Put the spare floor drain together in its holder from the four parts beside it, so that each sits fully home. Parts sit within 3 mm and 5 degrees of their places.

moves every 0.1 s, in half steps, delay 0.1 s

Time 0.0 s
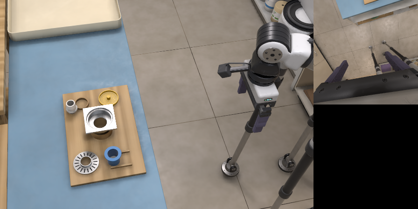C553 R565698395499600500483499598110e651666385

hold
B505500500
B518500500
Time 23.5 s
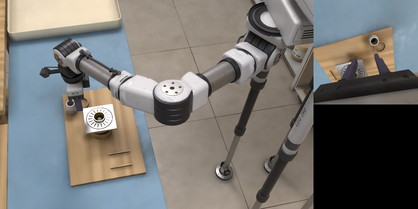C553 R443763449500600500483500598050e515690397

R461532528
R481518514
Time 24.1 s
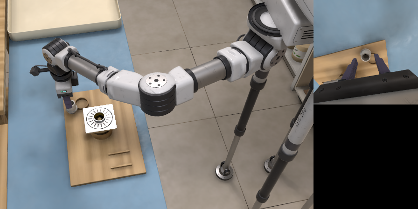C553 R434770455500600500483500598050e508696406

R502530498
R502536498
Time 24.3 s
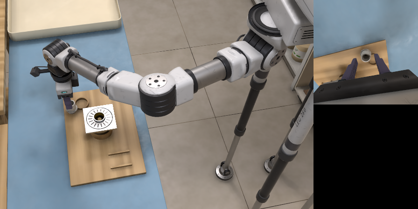C553 R434772455500600500483500598050e508696406

R500532500
R500526500e497508503
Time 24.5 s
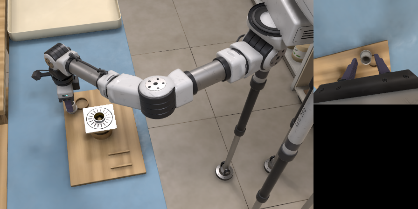C553 R434776455500600500482500598050e508698406

R500520500
R500510500
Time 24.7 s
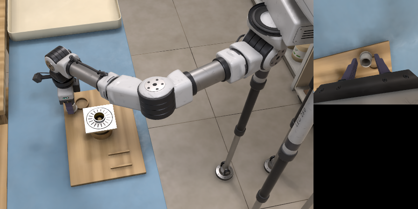C553 R434778455500600500483500598050e508700406

hold
R500500500
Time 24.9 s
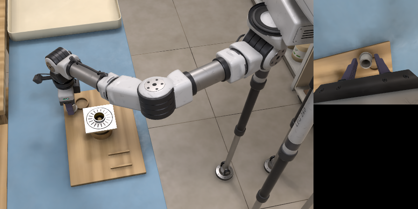C553 R434779455500600500483500598050e508700406

R500500500500500500460
R500500500500500500460
R500500500500500500460
R500500500500500500460
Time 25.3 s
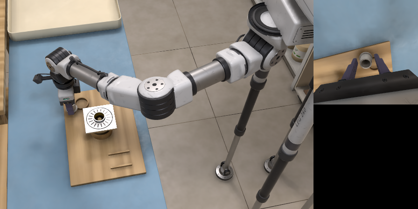C553 R434779455500600500483500598043e508700406

R500500500500500500468
hold
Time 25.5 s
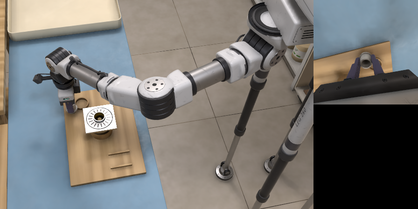C553 R434779455500600500483500598031e508700406

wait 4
R500482500
R502462498
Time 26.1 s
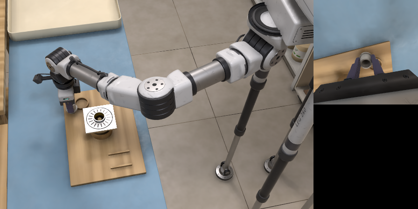C553 R434779455500600500483500598031e508700406

R510438492
R519424486e520454474
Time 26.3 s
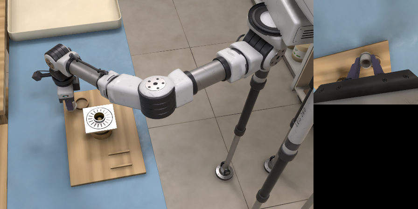C553 R435772455499600500482500598031e509697405

R537420473e531450460
R551428462e544452448
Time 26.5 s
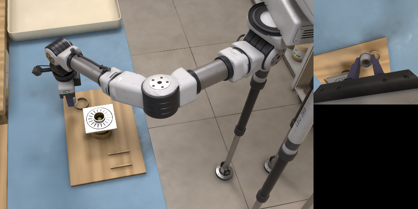C553 R437766453499600500483500598031e510694403

R566446451e556460439
R571462446e563464438
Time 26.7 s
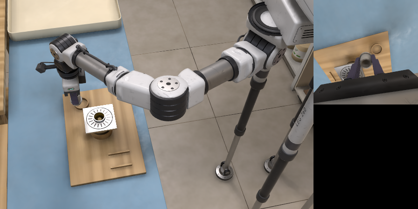C553 R443759449499600500482500598031e514689398

R575478445
R573490446
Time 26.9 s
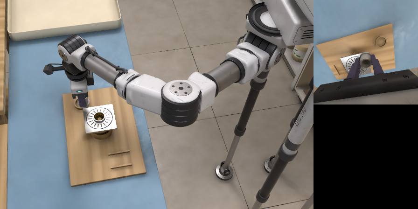C553 R453755442499600500482500598031e524684388

R559498455
R541502470
